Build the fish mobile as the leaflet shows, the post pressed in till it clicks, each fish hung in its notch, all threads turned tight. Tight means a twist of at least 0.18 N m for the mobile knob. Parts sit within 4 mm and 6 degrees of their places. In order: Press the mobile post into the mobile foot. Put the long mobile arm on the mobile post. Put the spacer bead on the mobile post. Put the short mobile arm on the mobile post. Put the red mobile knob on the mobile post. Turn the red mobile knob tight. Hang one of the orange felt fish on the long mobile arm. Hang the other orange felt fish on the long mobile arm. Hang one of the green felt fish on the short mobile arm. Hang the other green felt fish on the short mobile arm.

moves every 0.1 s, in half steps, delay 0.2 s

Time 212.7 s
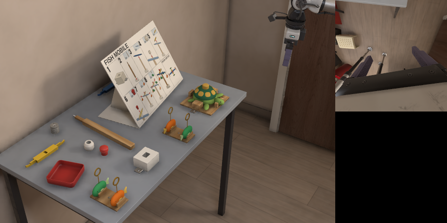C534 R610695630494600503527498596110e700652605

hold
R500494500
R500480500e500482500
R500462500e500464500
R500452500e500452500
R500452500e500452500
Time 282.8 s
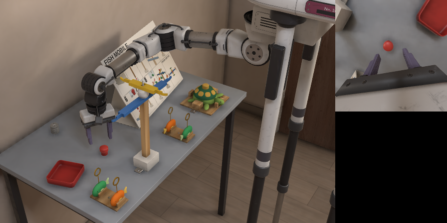C534 R440745564500600500411500455062e497675634

R507534495
R504530497
R500524500
R500518500
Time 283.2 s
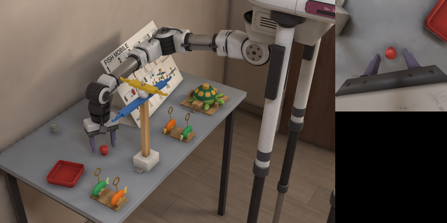C534 R442752562500600501411500455062e497679633

R500510500
hold
hold
hold
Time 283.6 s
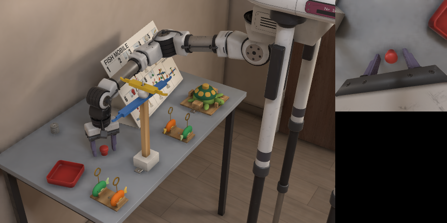C534 R442755562500600501411500455062e497680633

R499500502500500500460
R499500502500500500460
R499500502500500500460
hold
R500500500500500500460
R500500500500500500463
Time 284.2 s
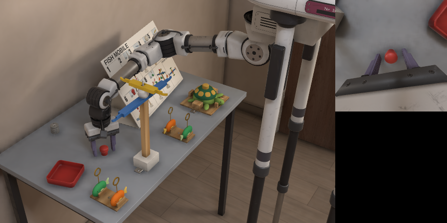C534 R442755562500600501411500455044e497680633

hold
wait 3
R494476503500498500500
R487450507500494500500
R479422509500484500500
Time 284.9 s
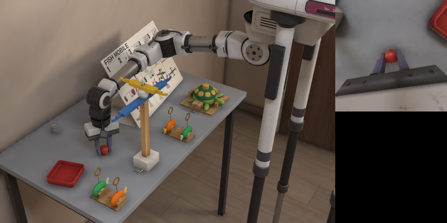C534 R442755562500600501411500455030e497679633

R475410509500472500500
R474402506500464500500
R478402504500460500500
R483400502500460500500
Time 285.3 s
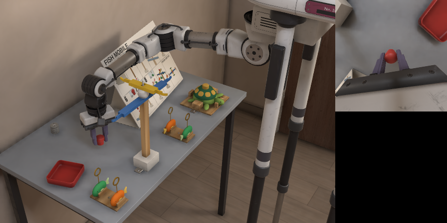C534 R438740564500600501418500443030e496670633

R489400499500460500500
R497400496500460500500
R502400492501460498500
R511402488501460498500
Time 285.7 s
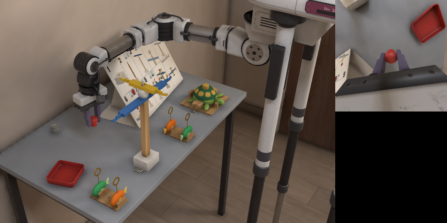C534 R434719564499600500437500422030e496659632

R518402484502460501500e500462491
R525404484502460501500e502462492
R530406482500460500500e504458493
R537410482501460498500e507450492
